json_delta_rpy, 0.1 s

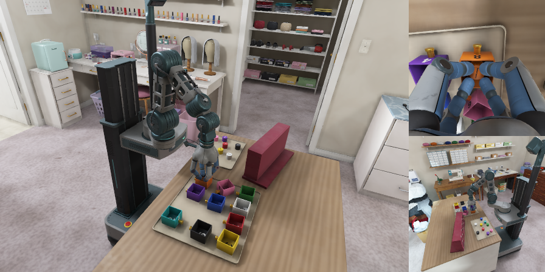R 431 -177 53, -1 0 -100, 74 68 -1, 19, tips 0 -19 158, 19 0 158, 0 19 158, -19 0 157. Base. Camera 765 -961 744, -35 79 -50, 90 43 5

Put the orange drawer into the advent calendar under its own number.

{"arm": {"position": {"x": -1.9, "y": -0.5, "z": 6.0}, "rotation": {"roll": 0.3, "pitch": -0.9, "yaw": 0.0}}}
